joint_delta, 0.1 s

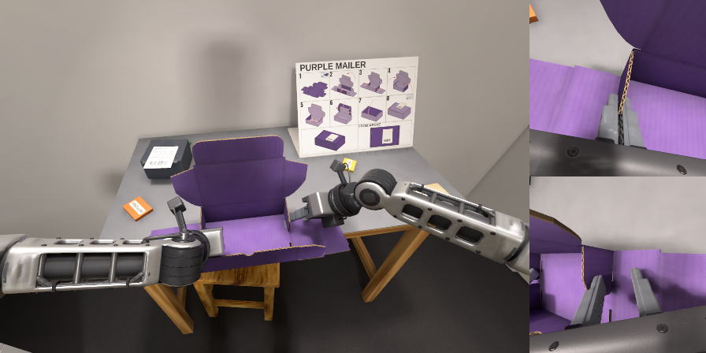R joints 34 51 -55 104 65 -48 32, 466 -154 818, 37 50 -78, 23 -86 -45, 33. L joints 64 31 -106 110 12 -76 101, 459 86 806, 70 0 -72, 0 -100 1, 3. Torso joints 420. Base. Camera 121 -13 1298, 72 -11 -69, -15 -99 0

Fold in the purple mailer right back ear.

R524433464561279363698501 L498497500494503496500497 B500500500
